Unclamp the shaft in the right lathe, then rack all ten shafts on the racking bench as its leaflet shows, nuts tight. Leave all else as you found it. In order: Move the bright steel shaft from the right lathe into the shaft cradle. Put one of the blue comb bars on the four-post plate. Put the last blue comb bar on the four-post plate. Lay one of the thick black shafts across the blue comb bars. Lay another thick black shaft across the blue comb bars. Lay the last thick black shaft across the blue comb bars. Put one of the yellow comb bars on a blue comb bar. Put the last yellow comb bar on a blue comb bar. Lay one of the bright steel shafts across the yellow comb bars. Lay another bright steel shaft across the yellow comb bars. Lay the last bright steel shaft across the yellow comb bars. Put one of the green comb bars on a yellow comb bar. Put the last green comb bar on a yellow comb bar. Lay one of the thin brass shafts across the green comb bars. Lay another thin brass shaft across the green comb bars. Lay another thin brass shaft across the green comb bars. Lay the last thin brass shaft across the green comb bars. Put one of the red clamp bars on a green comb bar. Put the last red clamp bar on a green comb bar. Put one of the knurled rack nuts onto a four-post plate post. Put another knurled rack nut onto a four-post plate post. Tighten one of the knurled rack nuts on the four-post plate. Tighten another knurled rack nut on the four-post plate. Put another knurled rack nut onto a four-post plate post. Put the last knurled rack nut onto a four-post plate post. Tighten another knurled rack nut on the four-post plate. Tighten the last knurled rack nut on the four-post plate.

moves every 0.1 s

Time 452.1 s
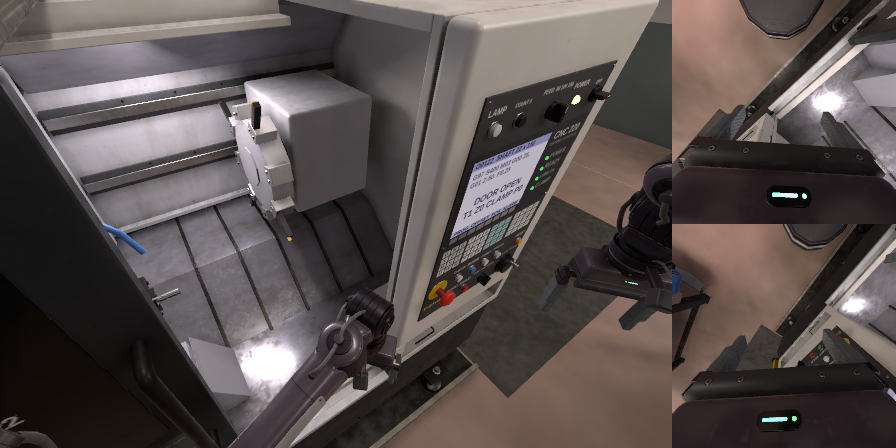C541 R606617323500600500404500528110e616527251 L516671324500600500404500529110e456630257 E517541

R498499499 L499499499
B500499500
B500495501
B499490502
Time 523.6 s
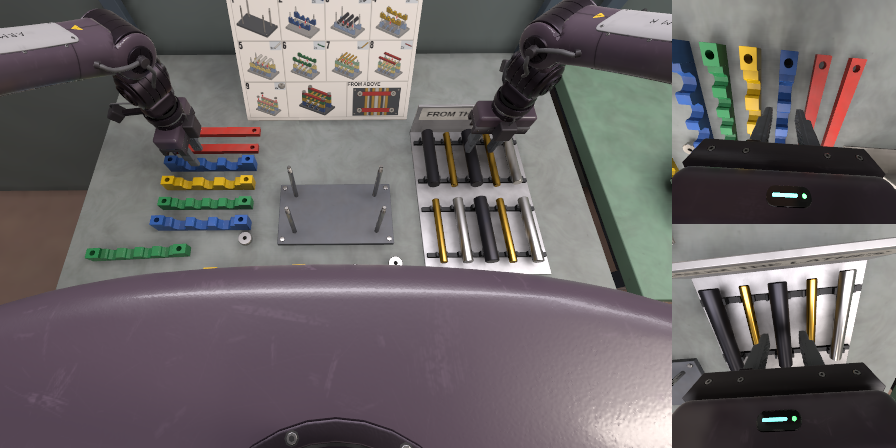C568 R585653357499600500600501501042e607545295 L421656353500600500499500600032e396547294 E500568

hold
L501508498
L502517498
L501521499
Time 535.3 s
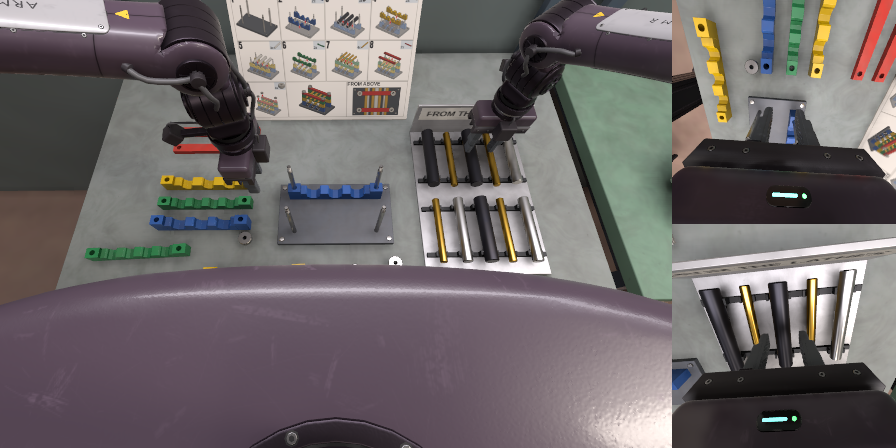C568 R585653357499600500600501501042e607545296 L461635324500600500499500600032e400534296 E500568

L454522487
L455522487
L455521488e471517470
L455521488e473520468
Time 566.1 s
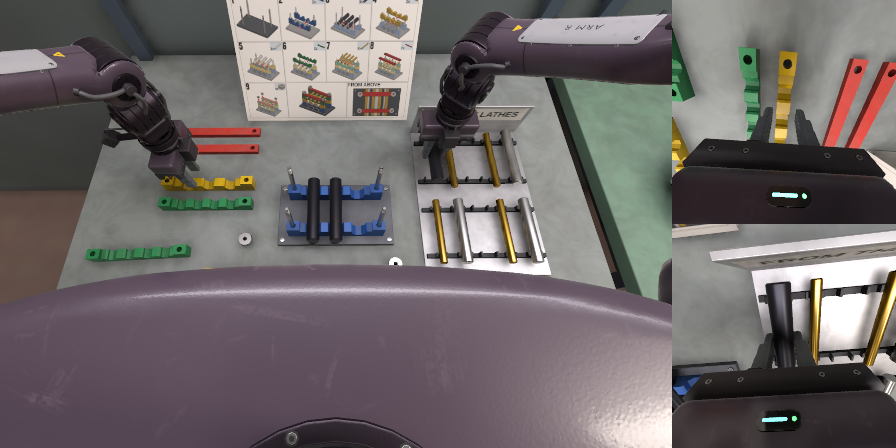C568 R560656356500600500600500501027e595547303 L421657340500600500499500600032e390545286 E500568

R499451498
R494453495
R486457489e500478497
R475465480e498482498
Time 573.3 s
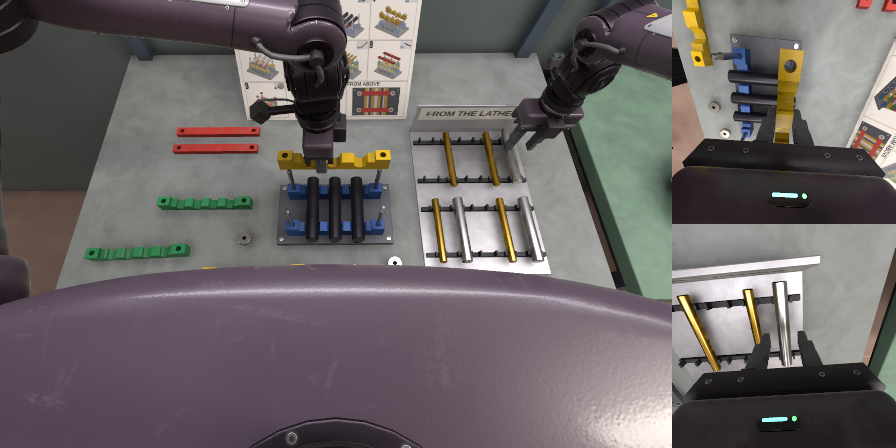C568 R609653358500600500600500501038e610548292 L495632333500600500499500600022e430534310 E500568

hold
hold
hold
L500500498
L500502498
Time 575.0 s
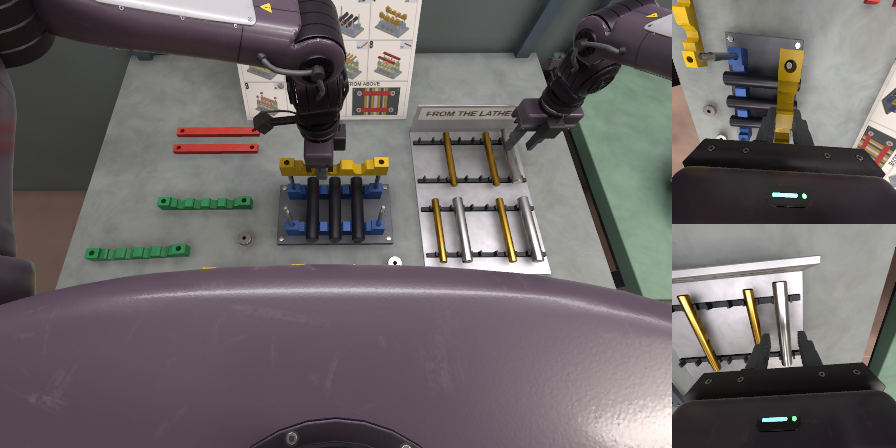C568 R609653358500600500600500501038e610548292 L495637333500600500499500600022e431537311 E500568

L499514499
L499521498
L499525499
L499526499
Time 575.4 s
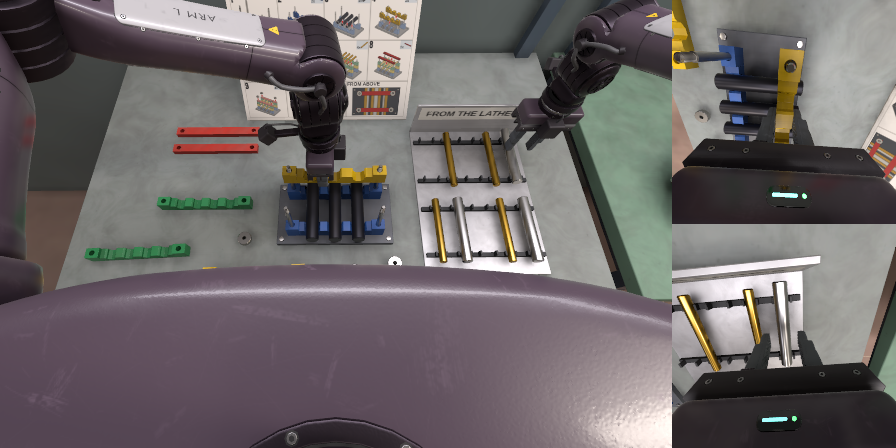C568 R609653358500600500600500501038e610548292 L495646333500600500499500600022e433543311 E500568

L499523499
L499516499
L499509499e506504502
L499503499
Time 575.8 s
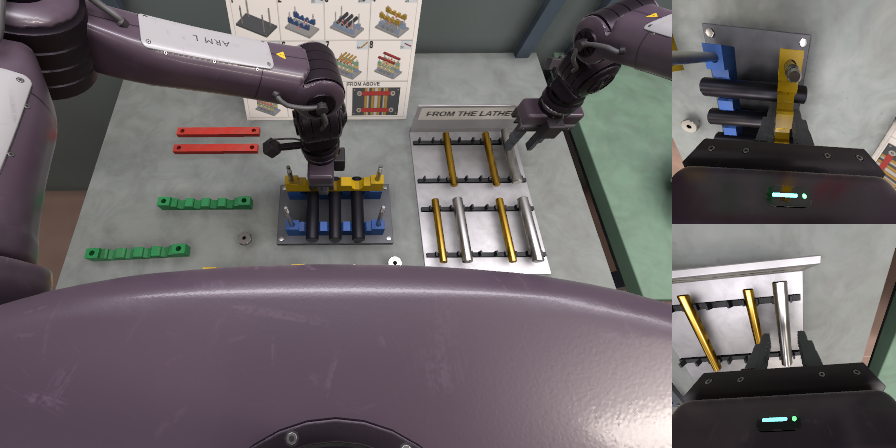C568 R609653358500600500600500501038e610548292 L495654333500600500499500600022e434547312 E500568

hold
hold
L499500499500500500516
hold
hold
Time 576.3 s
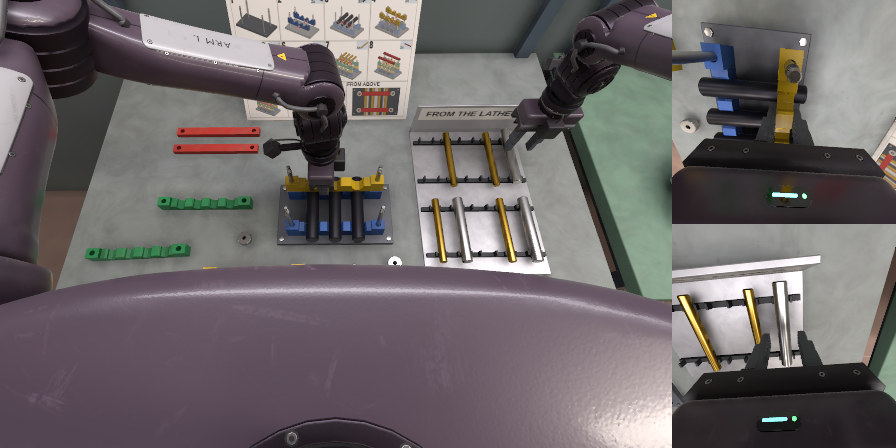C568 R609654359500600500600500501038e610548292 L495654333500600500499500600024e435547312 E500568

hold
hold
hold
L498490498
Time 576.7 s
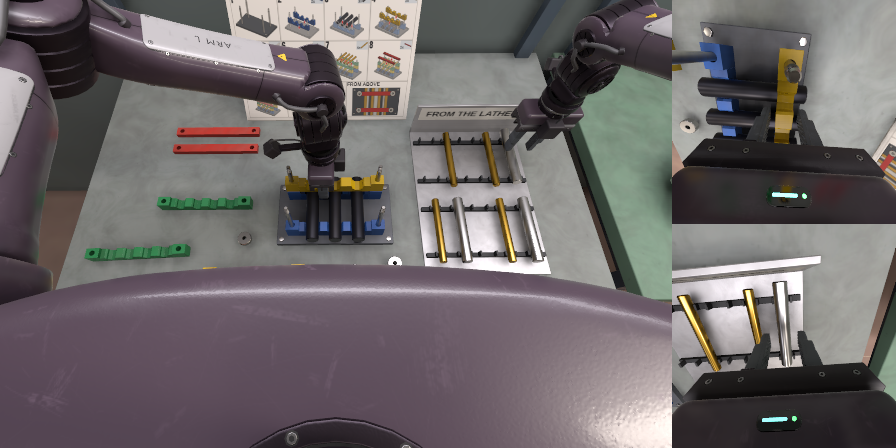C568 R609654358500600500600500501038e610548292 L495654333500600500499500600038e435547312 E500568

L497474497
L492463491
L484462481
L477466474500499500500e473480491
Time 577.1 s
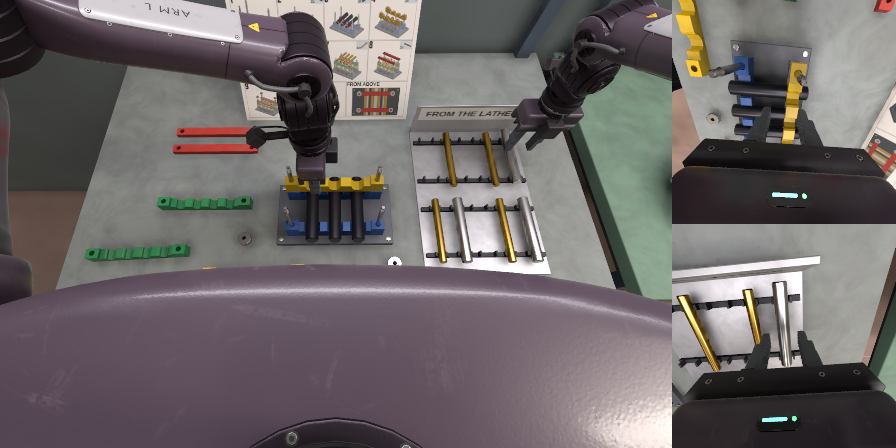C568 R608654358500600500600500501038e610548292 L491639328500600501499499600038e427540310 E500568

L473469471e470480488
L470477468
L468488464
L468501464499499500500
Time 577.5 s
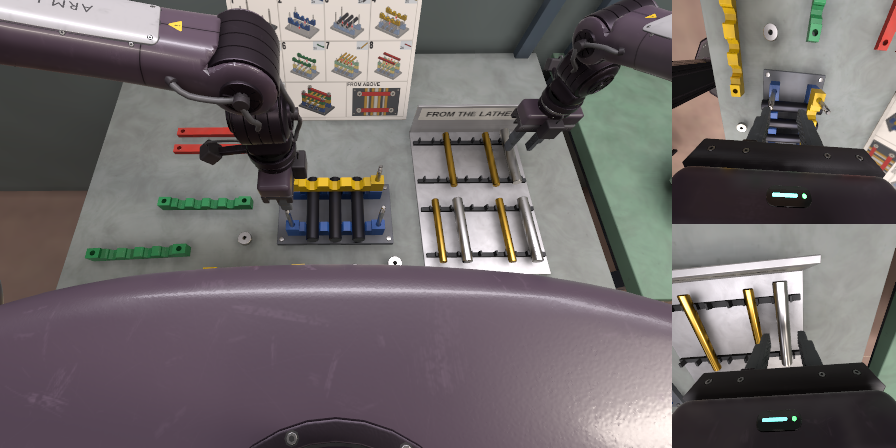C568 R609654359500600500600500501038e610548292 L478632314501600501498499600038e412534304 E500568

L470516466
L471526468
L472528469e481514488
L472529469500499500500
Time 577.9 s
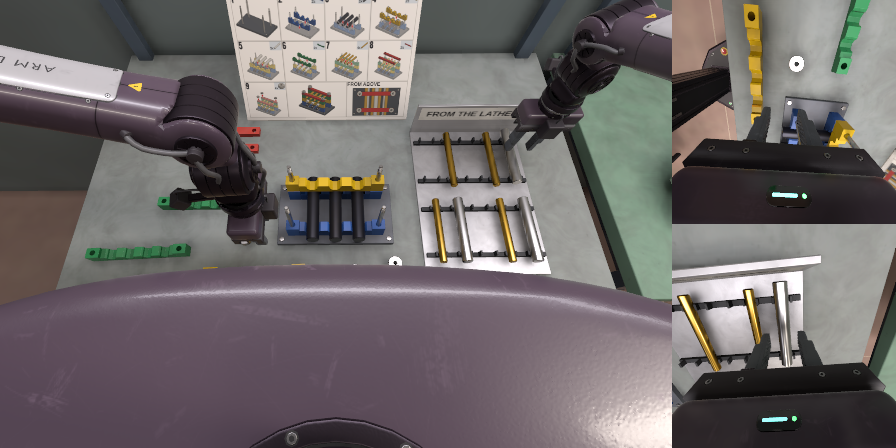C568 R609654359500600500600500501038e610548292 L466642300500600500497500600038e401539297 E500568

L472529469
L473530469e474527478
L474530470e473534471
L479523478500499500500e480526474
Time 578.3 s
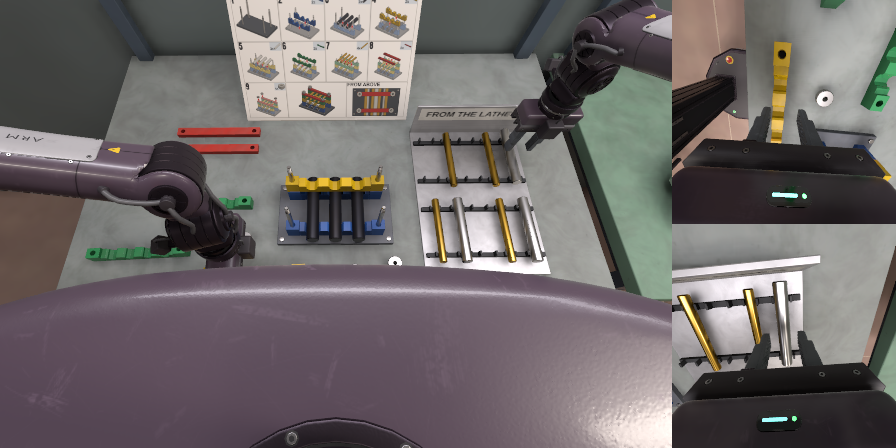C568 R609654359500600500600500501038e611548292 L455656287500600500496500600038e390550287 E500568

L489510489e491510487
Le499502497
hold
hold
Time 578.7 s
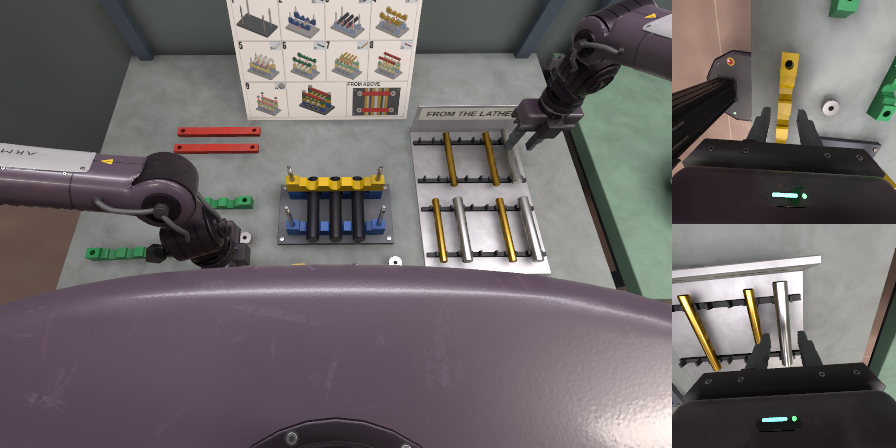C568 R609654359500600500600500501038e610548292 L453657286500600500496500600038e387553284 E500568

hold
hold
L500500499
hold
hold
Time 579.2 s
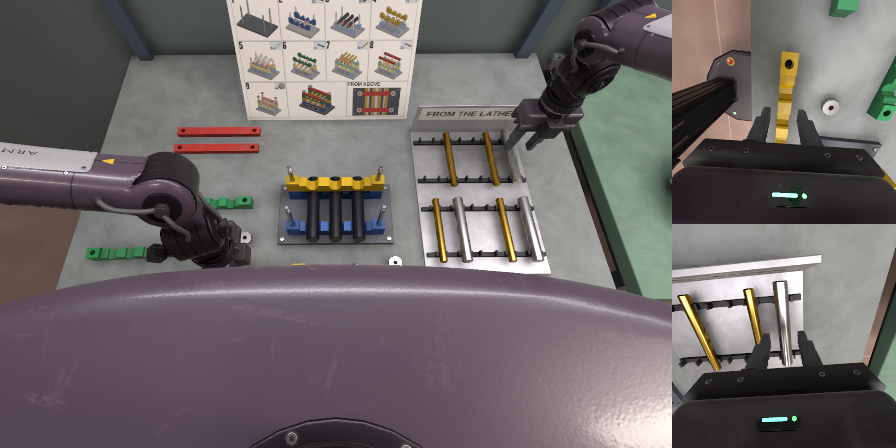C568 R609653359500600500600500501038e611548292 L454657286500600500496500600038e387553284 E500568

hold
L500508499
L500517499
L500520499
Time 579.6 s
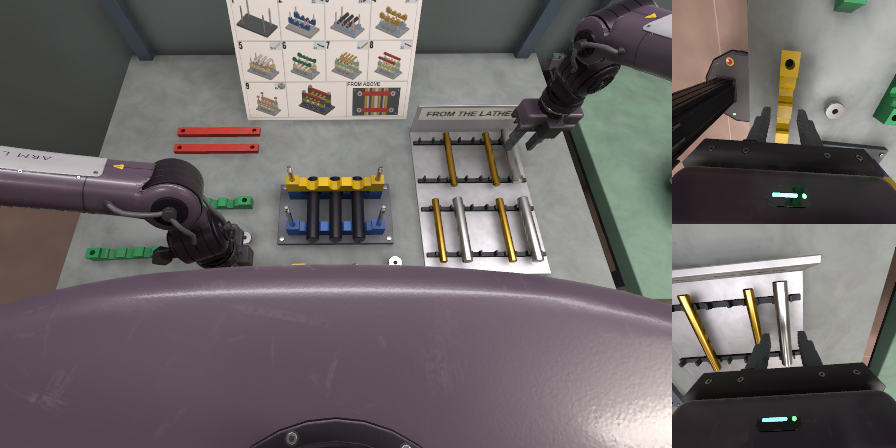C568 R609654359500600500600500501038e610548292 L454662286500600500496500600038e388555285 E500568

L500518500
L500514499
L500509498
L499504499
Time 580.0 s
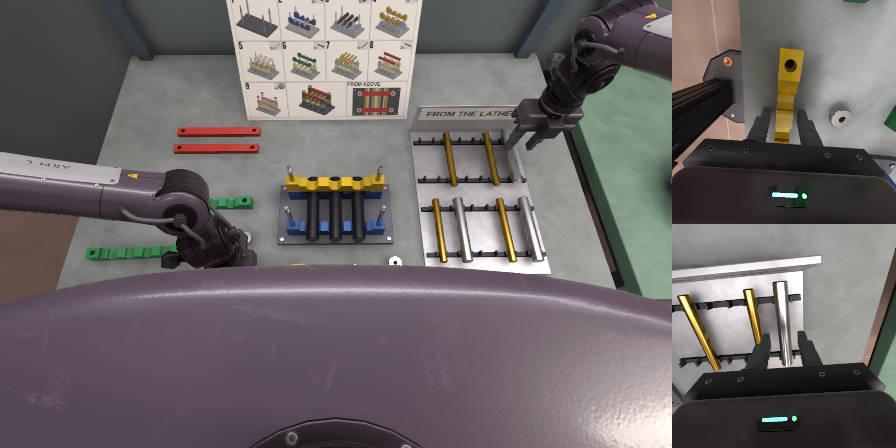C568 R609654359500600500600500501038e610548292 L454667286500600500496500600038e389558286 E500568

hold
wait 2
L500499499500500500462
hold
hold
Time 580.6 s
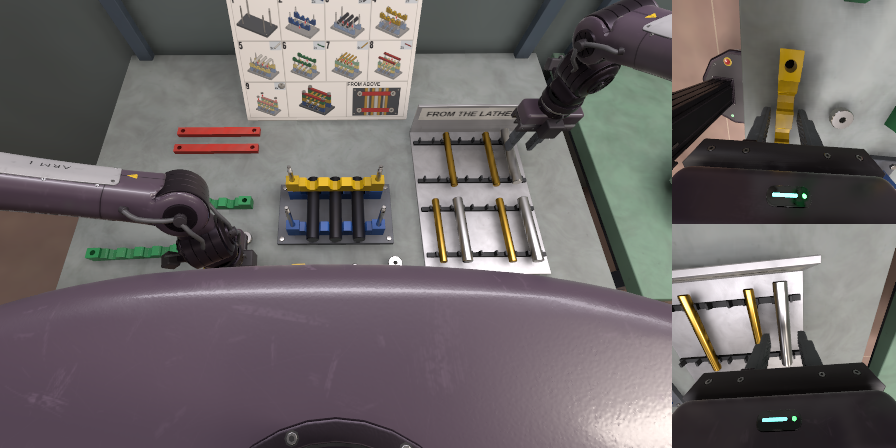C568 R609654359500600500600500501038e611548292 L454667286500600500496500600038e389558286 E500568

hold
hold
hold
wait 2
L499498499
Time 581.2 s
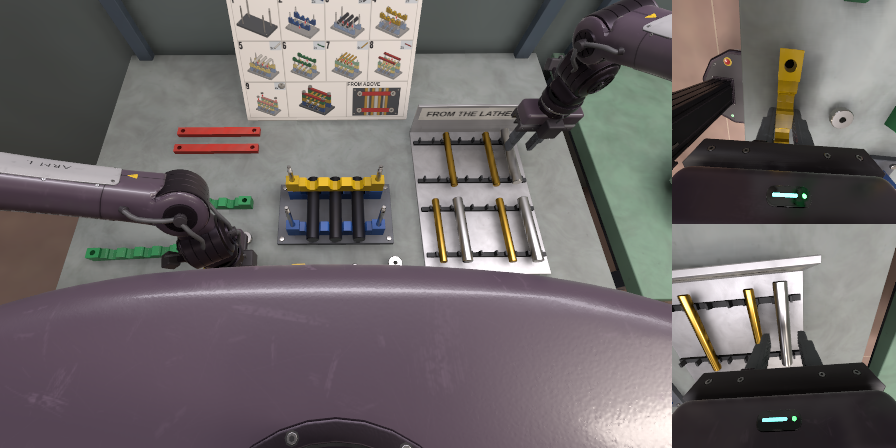C568 R609654359500600500600500501038e611548292 L454667286500600500496500600022e389558286 E500568

L499496499
L503487501
L509474504
L517465509500501500500
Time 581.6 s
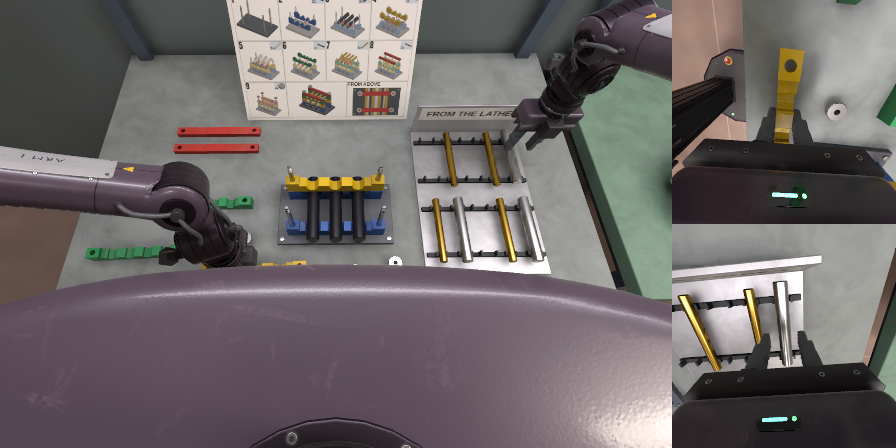C568 R609653359500600500600500501038e611548292 L456661287501600500496500600022e390556286 E500568

L525463514e522482524
L531463517
L532462517500501500500
L532462517e531474523
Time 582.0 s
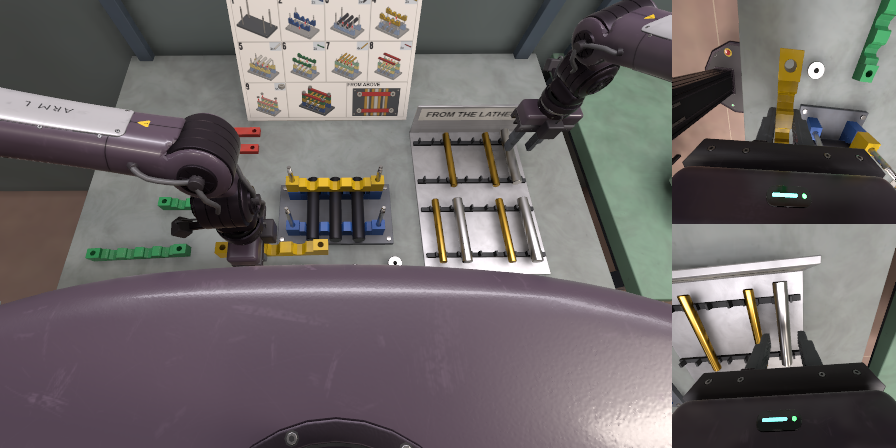C568 R609654359500600500600500501038e610549292 L468646294500600500497500600022e400549297 E500568

L531462517500501500500e533465521
L533468518e536463518
L538477520e539472516
L540489522500501499500
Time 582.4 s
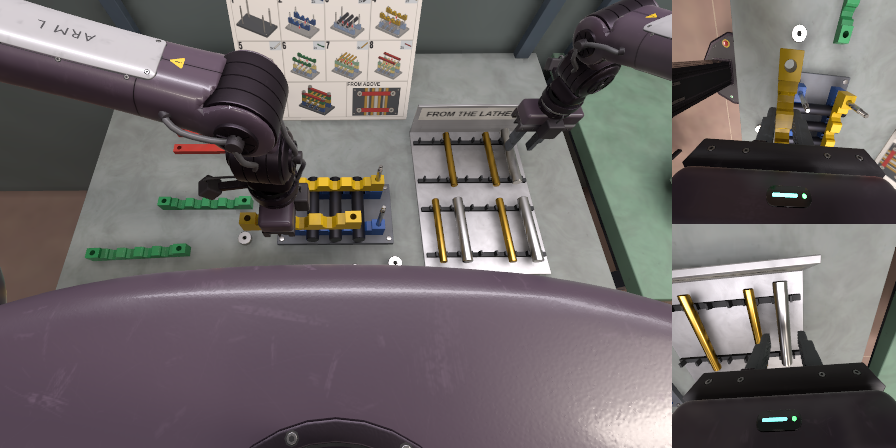C568 R609653359500600500600500501038e611548292 L483632303500600500498500600022e416534305 E500568

L540498523
L531502517501501499500
L514501507
hold
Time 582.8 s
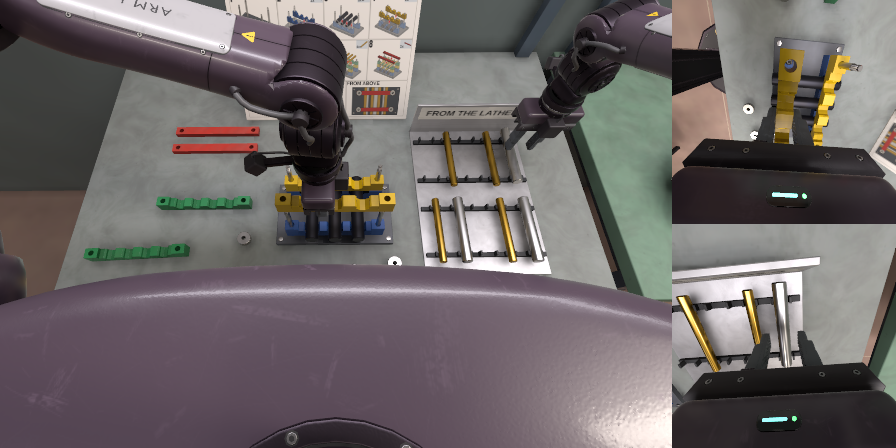C568 R608653358500600500600500501038e610548292 L496631310500600500499500600022e427534309 E500568

hold
L498499498500500500500
hold
hold
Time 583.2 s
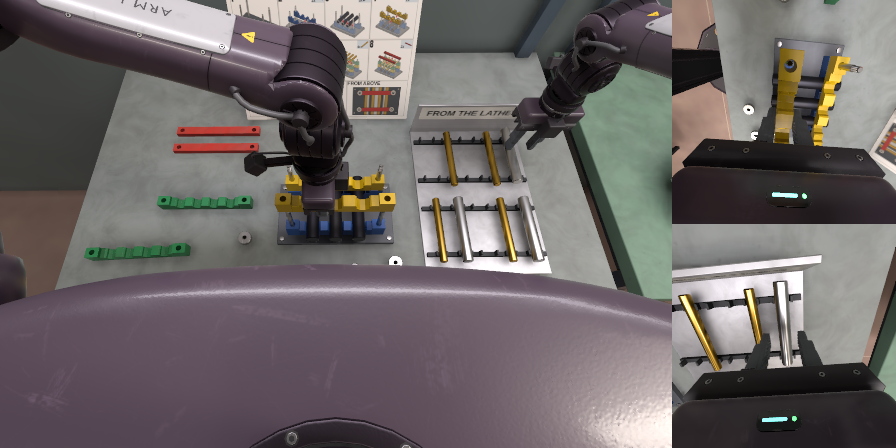C568 R609653359500600500600500501038e611548292 L496631310500600500499500600022e428534310 E500568

hold
hold
L498501499
L498503500
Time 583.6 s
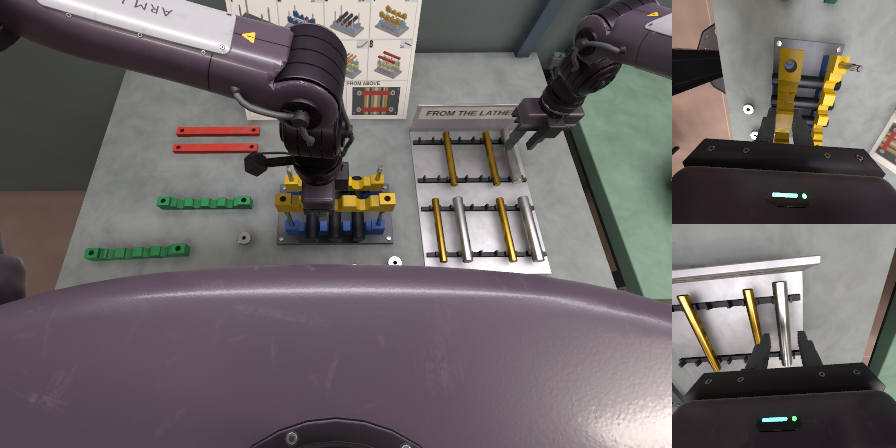C568 R609653359500600500600500501038e610548292 L496632310500600500499500600022e427534309 E500568

L499504500
L499504499
L499504499
L499505499
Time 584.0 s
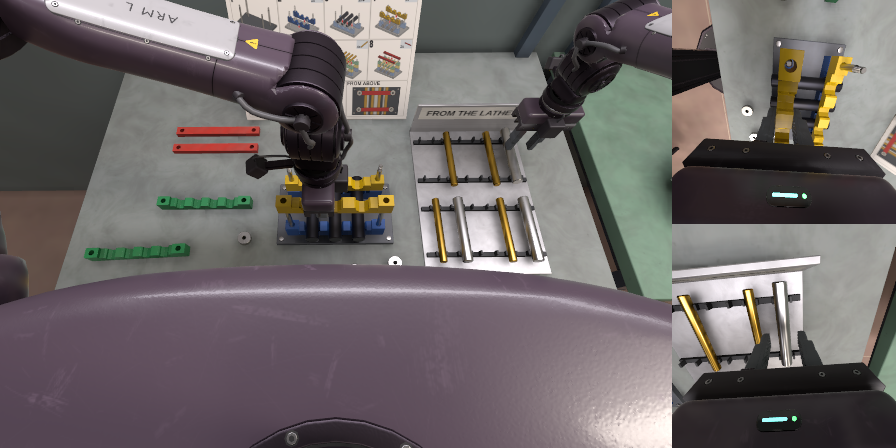C568 R609653359500600500600500501038e610548292 L496634310500600500499500600022e428536310 E500568

L499505499
L499504499
L499504499
L499504498
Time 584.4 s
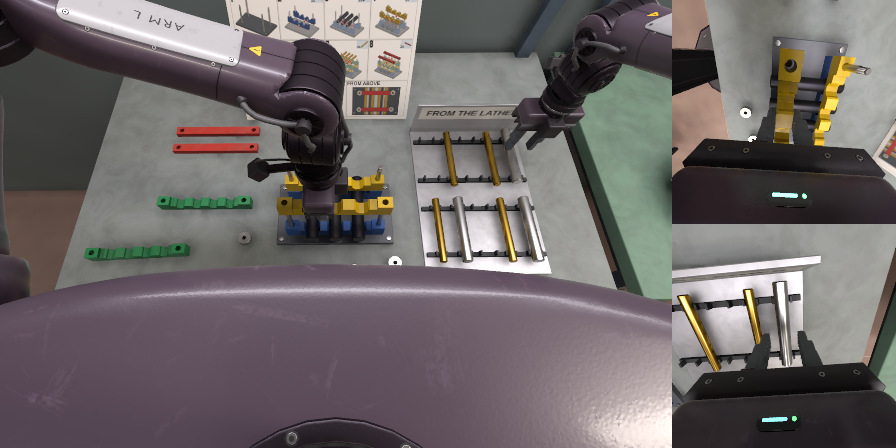C568 R609653359500600500600500501038e610548292 L496636311500600500499500600022e428537310 E500568

L499503498
hold
L499499499
hold
R499500498500500500497 L499500499
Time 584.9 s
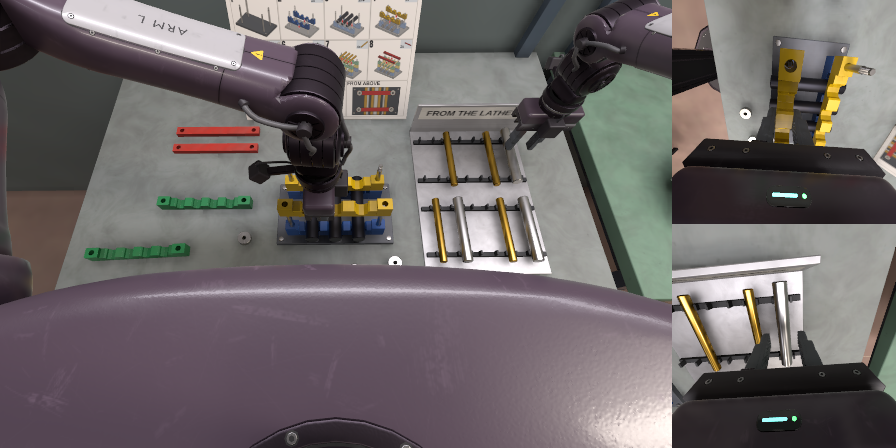C568 R609653359500600500600500501038e610548292 L496637310500600500499500600022e428538310 E500568

R498508498 L499506499
R498516499 L499513499
R498519499 L499521499e506511502
R499518499 L500526499e507513503
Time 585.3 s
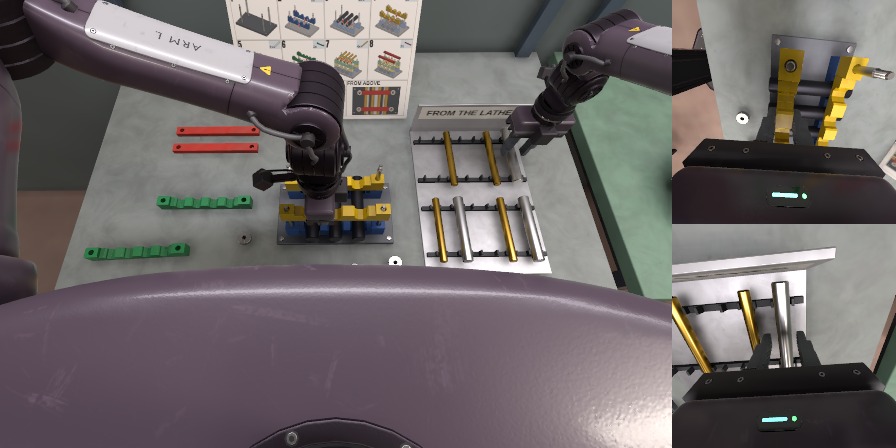C568 R608660358500600499600500501035e609551293 L496645311500600500499500600022e430541311 E500568

R499513498 L499525499
R499508498 L499522499
L499517499
R499499499 L499509499
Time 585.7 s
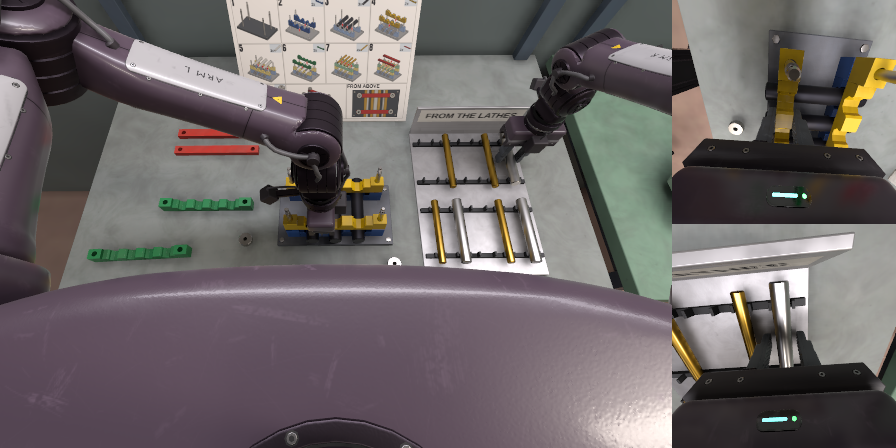C568 R608666358500600499600500501035e607555295 L496656311500600500499500600022e432549311 E500568

L500503499
L499500499
L499500499
hold
R499499499500500500465 L499501499500500500516
hold
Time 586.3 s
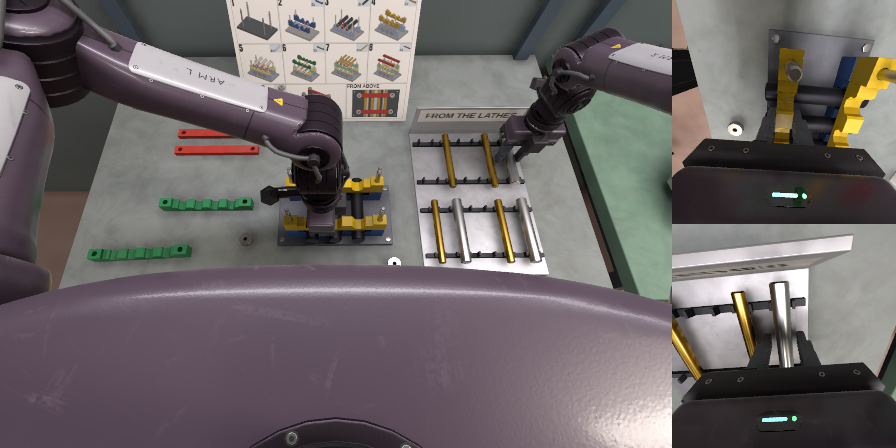C568 R608666359500600500600500501035e607555295 L496656311500600500499500600022e432549311 E500568

hold
hold
hold
hold
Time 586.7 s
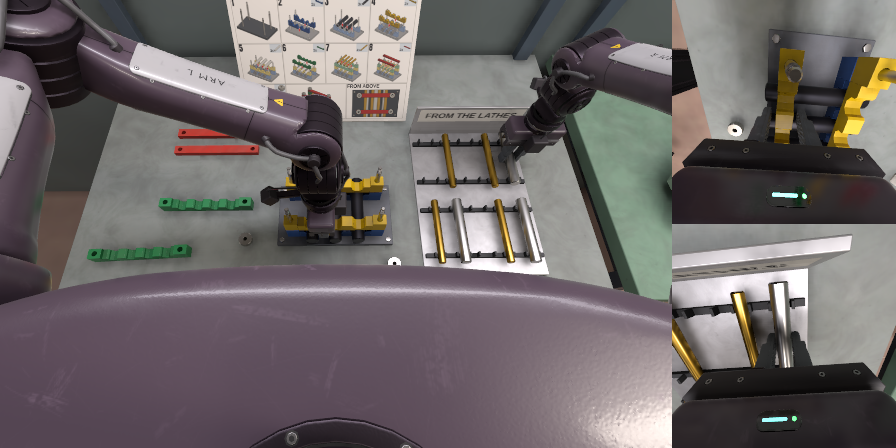C568 R608666359500600500600500501021e607555295 L496656311500600500499500600038e432550311 E500568

L499496499
R499496499 L498481499
R499491498 L495465499
R499477498 L484459496
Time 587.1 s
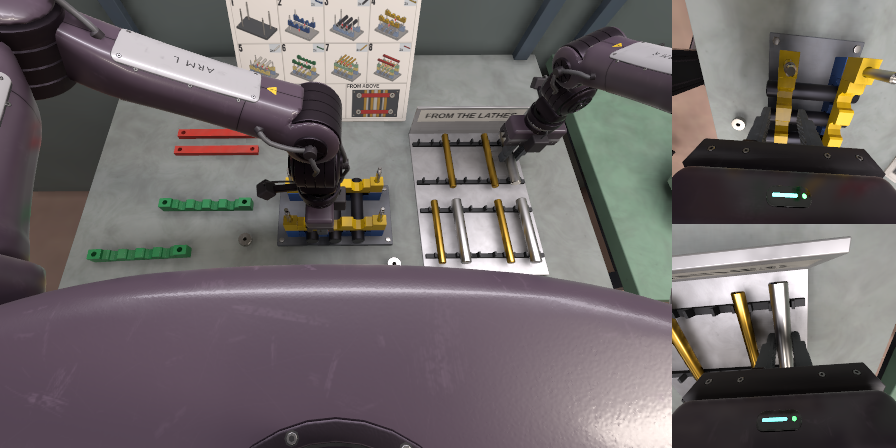C568 R608665358500600499600500501021e607555294 L495649310500600500499500600038e429545311 E500568

R498464498 L472460494
R498455499 L463465493e463476485
R497453498 L458473493500499500500e461480481
R489456495 L453488494e457491477
